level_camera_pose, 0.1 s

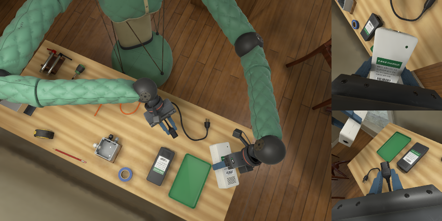R 23 866 168, 45 73 -52, -84 14 -53, 23. L 220 847 28, -45 87 -19, 86 48 18, 70. Camera 1041, 0 96 27, 100 0 0
R506717292545573448416514447023 L555712257455587481586548518070

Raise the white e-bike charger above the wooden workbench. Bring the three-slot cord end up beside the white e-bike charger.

R506712291555569453426514434000 L554706260450584478580554526060
